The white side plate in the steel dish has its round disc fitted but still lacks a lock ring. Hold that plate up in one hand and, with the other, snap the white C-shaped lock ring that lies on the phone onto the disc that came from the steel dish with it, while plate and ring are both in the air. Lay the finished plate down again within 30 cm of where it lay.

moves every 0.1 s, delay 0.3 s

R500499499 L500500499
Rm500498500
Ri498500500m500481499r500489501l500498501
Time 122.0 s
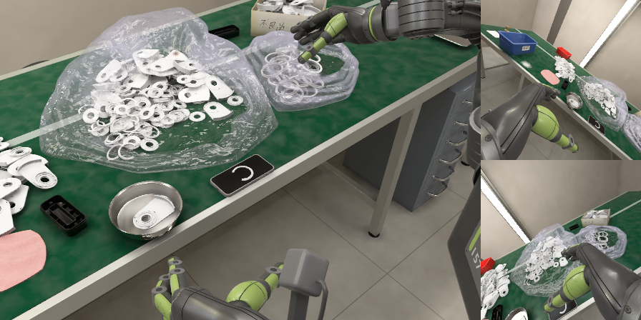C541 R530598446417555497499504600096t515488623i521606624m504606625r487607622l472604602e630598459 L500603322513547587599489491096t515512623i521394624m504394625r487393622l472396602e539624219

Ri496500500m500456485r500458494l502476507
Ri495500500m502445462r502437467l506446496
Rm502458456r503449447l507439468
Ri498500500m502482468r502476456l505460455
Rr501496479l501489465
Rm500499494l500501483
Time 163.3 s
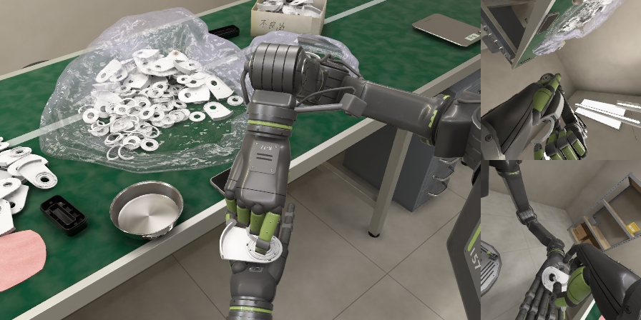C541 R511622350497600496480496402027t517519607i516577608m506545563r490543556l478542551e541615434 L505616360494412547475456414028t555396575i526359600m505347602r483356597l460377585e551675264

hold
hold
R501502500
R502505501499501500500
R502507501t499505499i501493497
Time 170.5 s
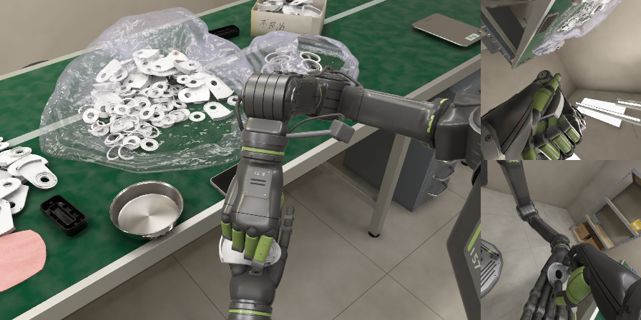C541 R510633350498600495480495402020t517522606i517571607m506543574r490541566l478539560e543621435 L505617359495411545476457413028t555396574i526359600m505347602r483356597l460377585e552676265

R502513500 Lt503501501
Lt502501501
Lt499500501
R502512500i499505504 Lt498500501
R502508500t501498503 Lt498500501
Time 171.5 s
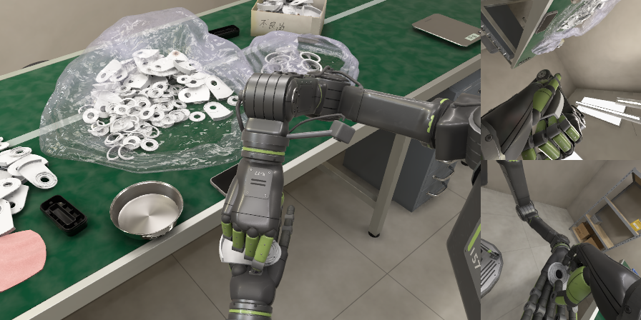C541 R510633350498600496480495402020t516523606i517571607m506543574r490541566l478539560e543621435 L505617359496410544476458412028t556396574i526359600m505347602r483356597l460377585e553676266

R502495500t500497501
R501495500t499494500i498508500 Lt499500500
R500493500t496485506i498513505 Lt498499500
R501493499t498490505i499507504 Lt501500500
R501494499t499495504i500502503
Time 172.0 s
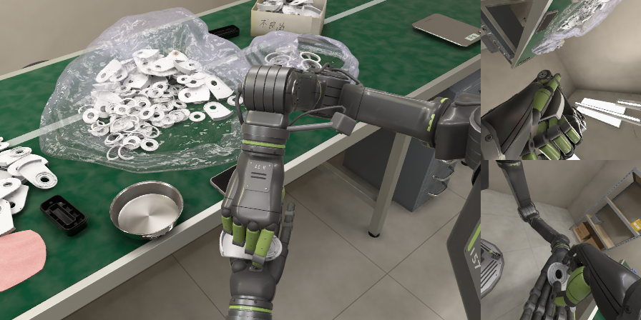C541 R510630351499600496480496402024t517520609i516576611m506543574r490541566l478539560e542619434 L505615360495411545476457413028t555396575i526359600m505347602r483356597l460377585e551675265

R501495499t500501501i501497500 Lt502501500
R501496500 Lt499500500
Lt501500500
hold
Lt501500500i500500499
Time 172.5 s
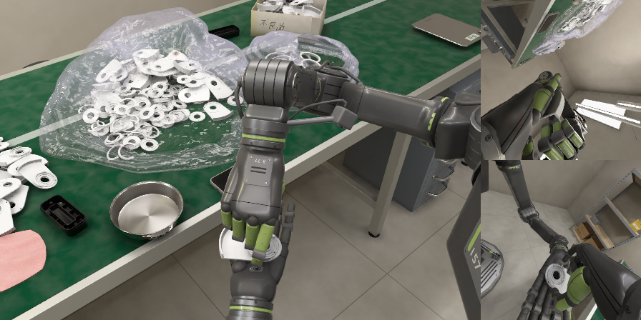C541 R510627351499600496480496402039t515509614i515584615m506543574r490541566l478539560e541618434 L505615360494412547475456414028t555396575i526359600m505347602r483356597l460377585e551675264

hold
Li500500499
Lt501500500i500496495
R500499499
R498500500500499500500
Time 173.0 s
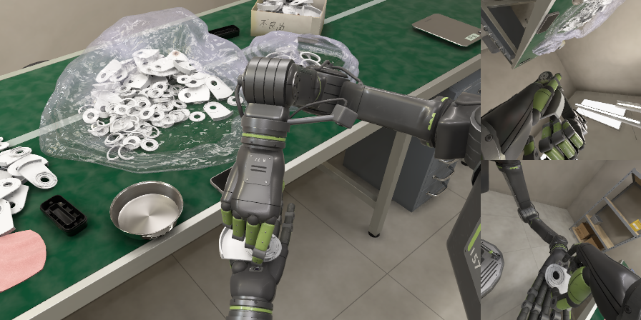C541 R510627351499600496480496402038t515510614i515584615m506543574r490541566l478539560e541618434 L505616360494412547475456414027t556396574i526361603m505347602r483356597l460377585e551675264

R496501500500498500500 Lt499500500
R495503500500498500500 Lt498499500i501497496
R494504500501498500500
R496505500 Lt499500500
R499505500
R501505500500500501500
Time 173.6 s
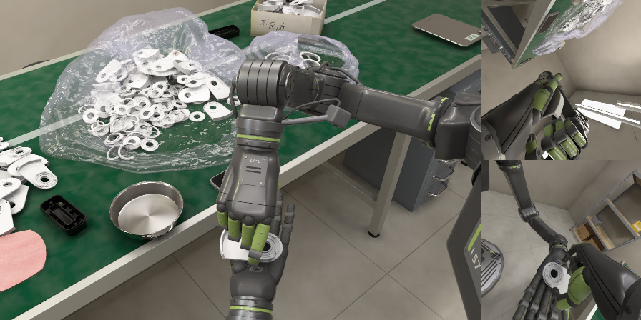C541 R509627351499600496482496402038t515510614i515584615m506543574r490541566l478539560e541618433 L505616360494412547475456414029t558397574i526360601m505347602r483356597l460377585e551675264

R501504499 Lt500499500
hold
hold
hold
hold
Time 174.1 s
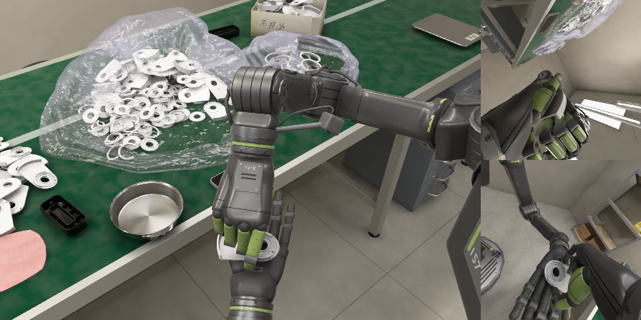C541 R507631351499600497483497401038t515510614i515584615m506543574r490541566l478539560e541620433 L505616360494412547475456414028t556397574i527360601m505347602r483356597l460377585e551675264

Rt501505493i501495493
hold
Rt501504494i501495494
Rt501503497i501497498
Rt500502500i500498500
Rt500502500i500499500
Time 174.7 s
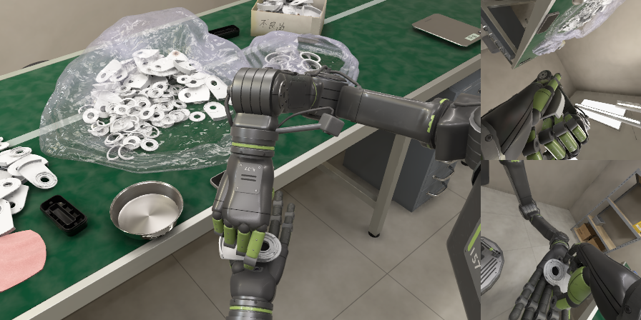C541 R507631351499600497483497402033t515513611i515580611m506543574r490541566l478539560e541620433 L505616360494412547475456414028t556396574i527359601m505347602r483356597l460377585e551675264

Rt500501500
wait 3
Rt499494506i499506507
R501498499
Ri499505505
Rt500497502
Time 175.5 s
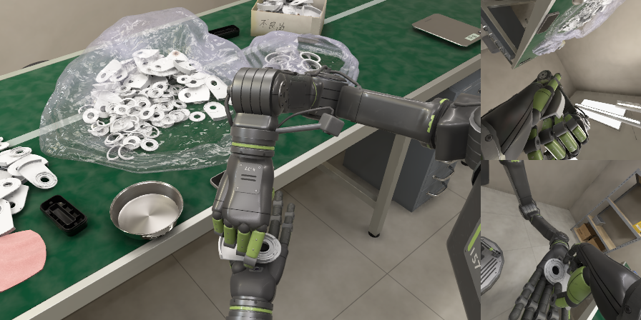C541 R507631351499600497483497402027t516518607i516576608m506543574r490541566l478539560e541620433 L505616360494412547475456414028t556396574i527359601m505347602r483356597l460377585e551675264

R501499499
hold
R501500499
R501502499
hold
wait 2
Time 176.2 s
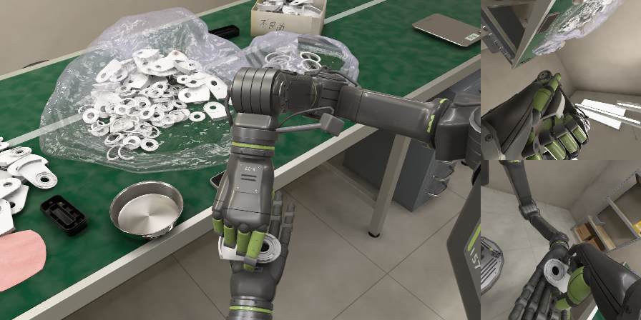C541 R507631351499600497483497402037t515511613i515582614m506543574r490541566l478539560e541620433 L505616360494412547475456414028t556396574i527359601m505347602r483356597l460377585e551675264

Rt500505493i501496493
hold
Rt501505495i501496495
Rt500501500i500499500
Rt500502500i500496500r500500499l501500499
Rt499505500i500493500m500500497r500500497l501500497
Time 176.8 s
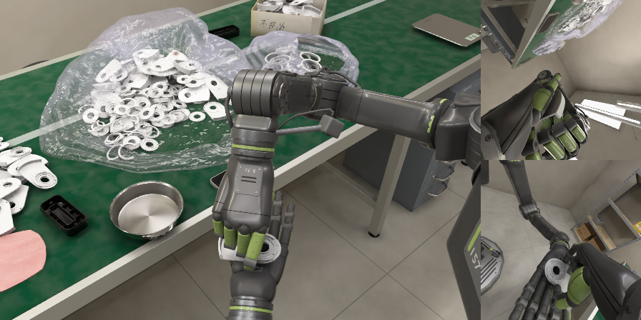C541 R507631351499600497483497402031t516515608i516580608m506543574r490541566l478539560e541620433 L505616360494412547475456414028t556396574i527359601m505347602r483356597l460377585e551675264

Rt500507499i501492499
Rm500500497r500500497l501500497
Rm500500497r500500497l501501497
Rm500500497
Rm500500497r500500497l500500498
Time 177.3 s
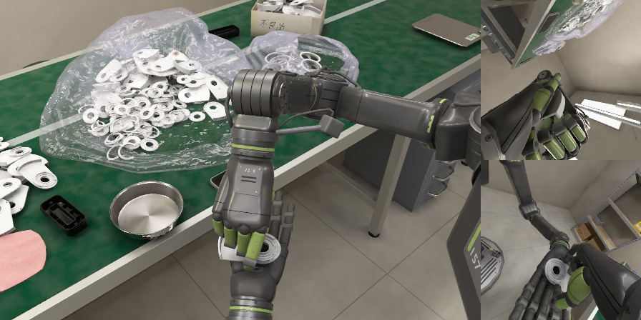C541 R507631351499600497483497402031t516515608i516579609m506543571r490540563l479539557e541620433 L505616360494412547475456414028t556396574i527359601m505347602r483356597l460377585e551675264

Rm500500497r500500497l500500498
hold
Rm500500497r500501497l500501498
R501498499
R501496499
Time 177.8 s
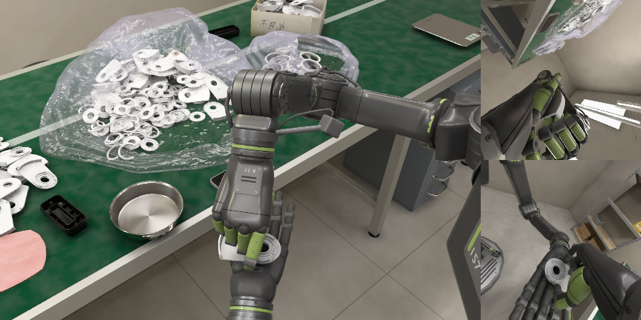C541 R507631351499600497483497402031t516515608i516579609m506544567r490540559l479539553e541620433 L505616360494412547475456414028t556396574i527359601m505347602r483356597l460377585e551675264

R501495500m500501498r499501499l500501499
R501495500
R501494499
R501493499r500502499l500501500e498494499
R501492499e500493502
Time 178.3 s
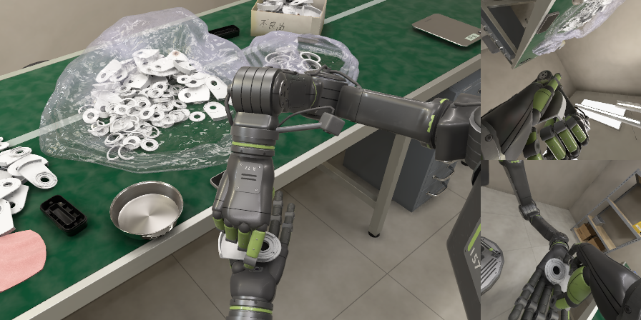C541 R507630351499600497483497402032t516515608i516579609m506544563r490541557l478541551e541620433 L505616360494412547475456414028t556396574i527359601m505347602r483356597l460377585e551675264

R501493500e499494500
R501493500
hold
R501497499
hold
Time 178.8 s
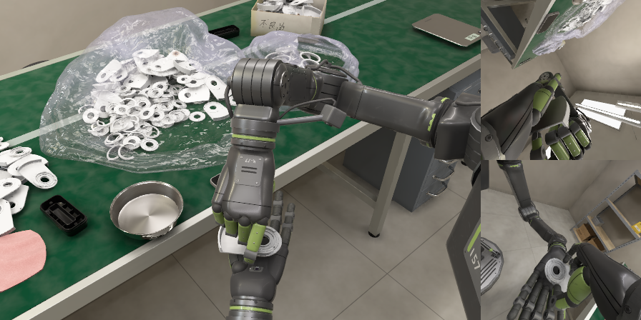C541 R507627351499600497483497401032t516515608i516579609m506545563r490543556l478542551e540617433 L505616360494412547475456414028t556396574i527359601m505347602r483356597l460377585e551675264

hold
R500493500
R499487501500501500500
R496488505499504502500
R492493509499507504500
R489496513498510505500
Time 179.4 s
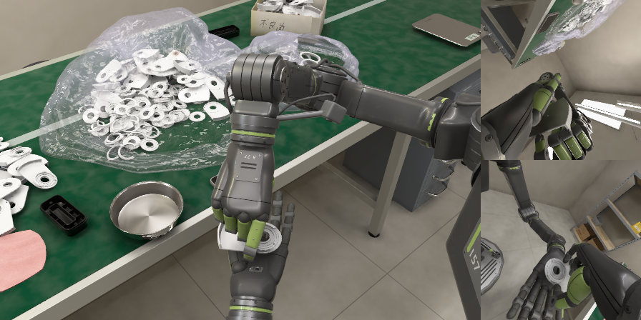C541 R507625351499600497483497402032t516515608i516579609m506545563r490543556l478542551e540616433 L505616360494412547475456414028t556396574i527359601m505347602r483356597l460377585e551675264

R486497516498512505500
R483499519497514506500
R481500521497516508500
R480501522497517508500
R480501522497517507500
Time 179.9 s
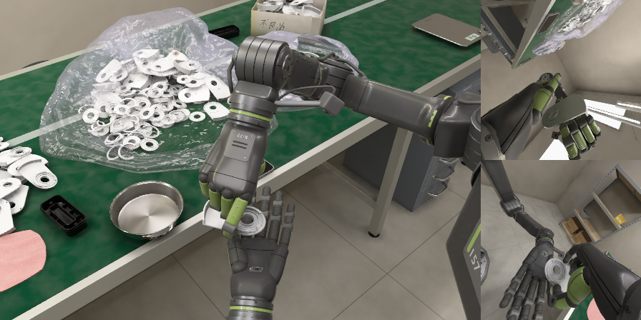C541 R501622358491599495467492406032t516515608i516579609m506545563r490543556l478542551e543615437 L505616360494412547475456414028t556396574i527359601m505347602r483356597l460377585e551675264

R479504522497517507500
R479505522498517506500
R478507523498518504500
R477509523498518503500
R477512523498518502500
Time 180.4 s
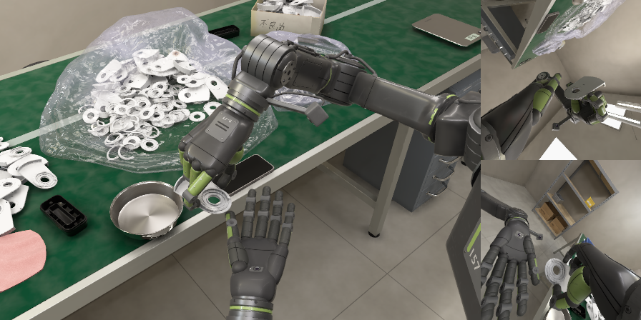C541 R488624370476597494442481421032t516515608i516579609m506545563r490543556l478542551e551618444 L505616360494412547475456414028t556396574i527359601m505347602r483356597l460377585e550675264

R477515523498519500500
R476517523498519499500
R476518523498518497500
R477520522498517496500
R477522522498517495500
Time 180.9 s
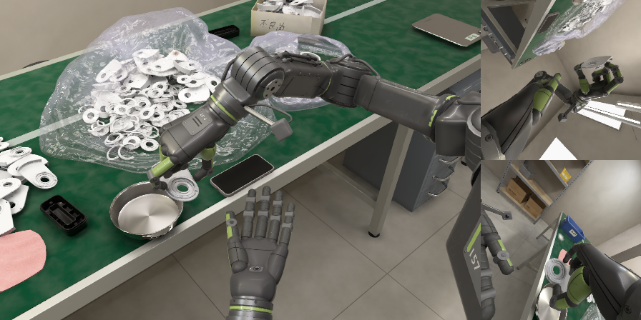C541 R477630382473596498421477443032t516515608i516579609m506545563r490543556l478542551e555621447 L505616360494412547475456414028t556396574i527359601m505347602r483356597l460377585e550675264

R477524522498517494500
R478525521498517494500e491504491
R478528521498517493500e490503490
R478532521498516493500
R481538518498514493500
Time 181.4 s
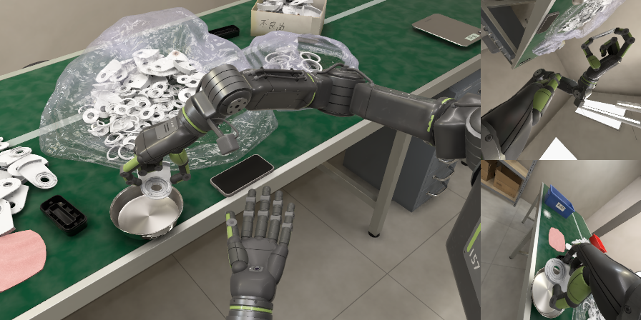C541 R463643396483599502404484476032t516515608i516579609m506545563r490543556l478542551e552625444 L505616360494412547475456414028t556396574i527359601m505347602r483356597l460377585e551675264

R486542514498511494500
R492538507499506496500
R497530502500502497500
R501523500
R501518499500500499500
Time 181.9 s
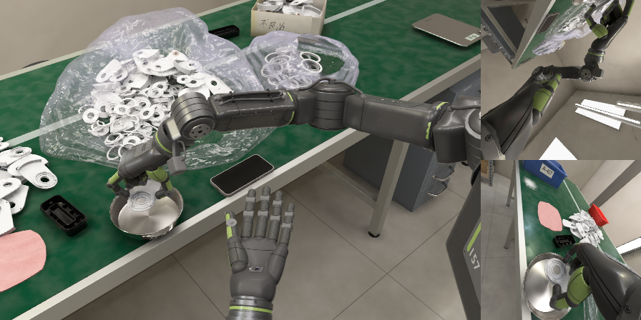C541 R453664405497600500400497501032t516515608i516579609m506545563r490543556l478542551e547629438 L504616360494412547475456414028t556396574i527359601m505347602r483356597l460377585e551675264

R501513499500500499500
R501509498
R501505499
hold
hold
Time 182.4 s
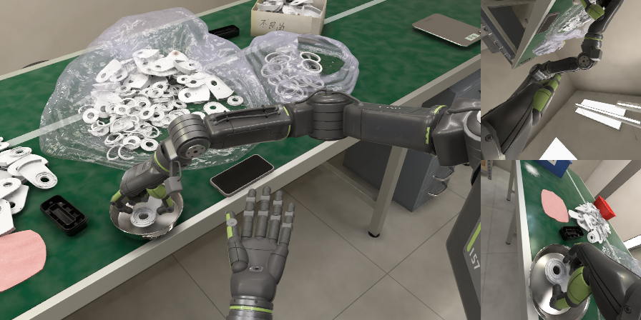C541 R453675405500600500400500501032t516515608i516579609m506545563r490543556l478542551e547634435 L505616360494412547475456414028t556396574i527359601m505347602r483356597l460377585e551675264

hold
R501499499
R501501499
R500502499
R500503499
R501503499
R501503499
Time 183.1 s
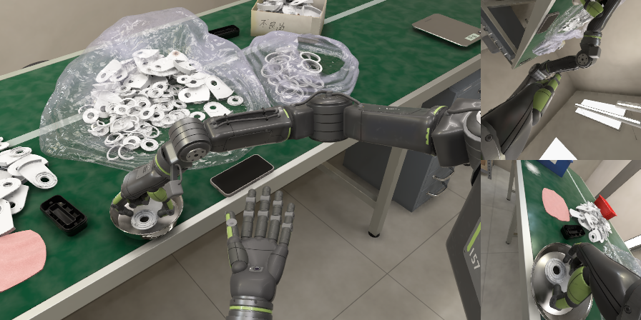C541 R453676405500600500400500502032t516515608i516579609m506545563r490543556l478542551e547635435 L505616360494412547475456414028t556396574i527359601m505347602r483356597l460377585e551675264

R501498499
R501498499
hold
hold
hold
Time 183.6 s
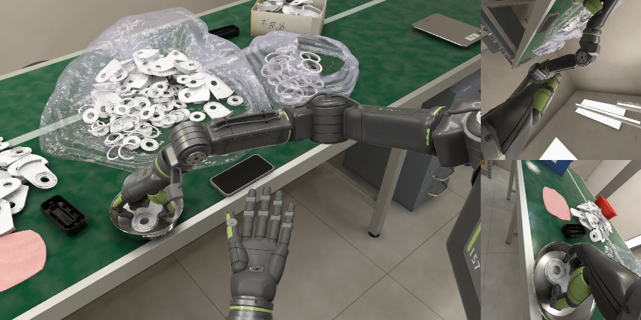C541 R453678405500600500400500502032t516515608i516579609m506545563r490543556l478542551e547635435 L505616360494412547475456414028t556396574i527359601m505347602r483356597l460377585e551675264

hold
Rt500506499
R501497499t500503500i500497499
R501496499t500499501i500500501
R500495500t500498502i500503504
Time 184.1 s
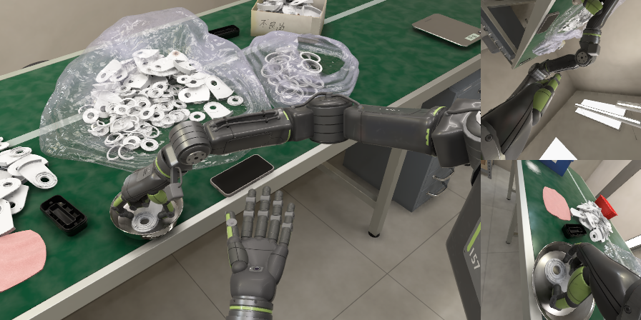C541 R453678405500600500400500502032t516515608i516579609m506545563r490543556l478542551e547635435 L505616360494412547475456414028t556396574i527359601m505347602r483356597l460377585e551675264

Rt500497504i500504506
R501497499t500497505m500499504r500499502l500499501
R501496499m500500506r500498506l501498505
R501494499m500500506
R501491499m500500506l500499503
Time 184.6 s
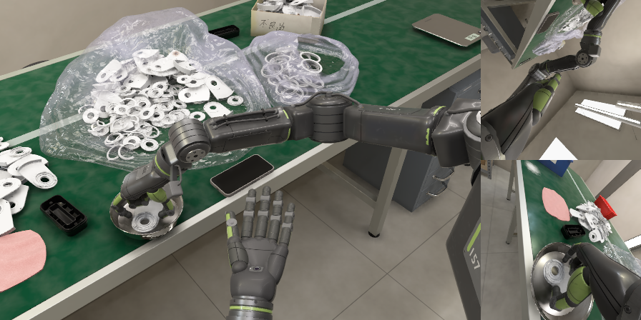C541 R452677405500600500400500502036t516512611i515582614m506544563r490543556l478542551e547635435 L505616360494412547475456414028t556396574i527359601m505347602r483356597l460377585e551675264

R501487499t499499500m500499505r500500503l500500503
R501481499l500500502
R501476499m500500502r500500502
R502470496500500502500r500500502l500500501
R504465493501500506500m500500501
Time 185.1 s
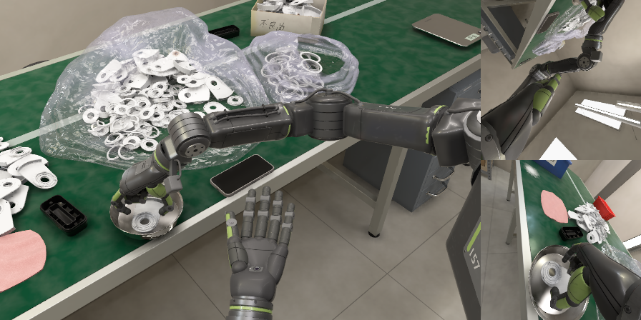C541 R453673405500600500400500502037t515511614i516583615m506543572r490541563l478540557e547634435 L505616360494412547475456414028t556396574i527359601m505347602r483356597l460377585e551675264

R505463491502500510500m500500501l501500501
R505464491502500512500r500499501
R505470492501500513500
R505475492501500514500r500499501l500499501
R505482493501500511500
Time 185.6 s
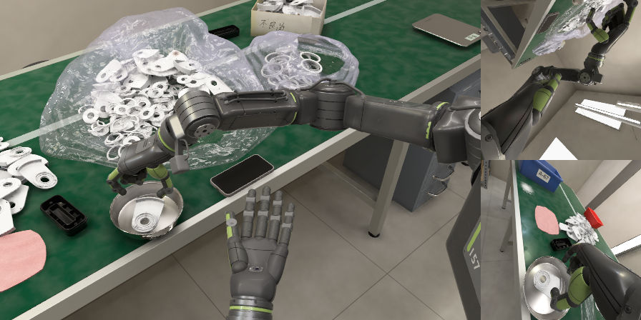C541 R454656403489599502401489502038t515510614i516583615m506543574r490541565l478540559e548629438 L505616360494412547475456414028t556396574i527359601m505347602r483356597l460377585e551675264

R503487495501499508500
R502493497e503499503
R501497498500500501500e501497502
hold
hold
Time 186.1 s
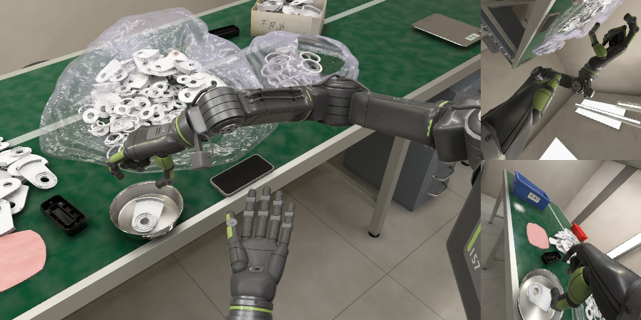C541 R455646400471596503404470501038t515510614i516583615m506543574r490540566l478539560e552629442 L505616360494412547475456414028t556396574i527359601m505347602r483356597l460377585e551675264

hold
hold
hold
hold
hold
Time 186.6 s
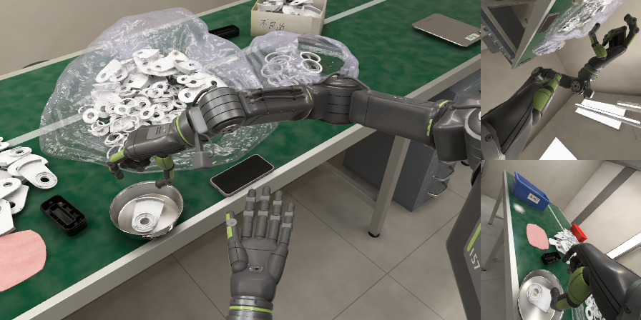C541 R455645400470595503405470501038t515510614i516583615m506543574r490540566l478539560e552629442 L505616360494412547475456414028t556396574i527359601m505347602r483356597l460377585e551675264

hold
hold
hold
hold
hold
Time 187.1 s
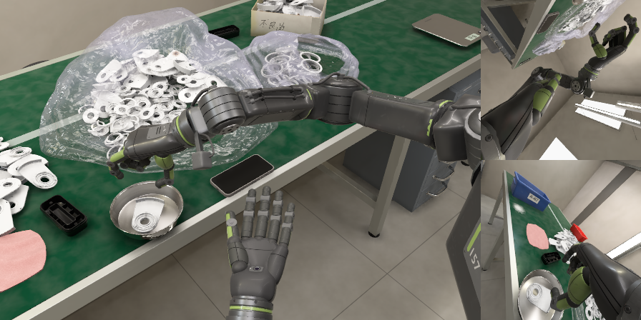C541 R455645400470595503405470501038t515510614i516583615m506543574r490540566l478539560e552629442 L505616360494412547475456414028t556396574i527359601m505347602r483356597l460377585e551675264

done
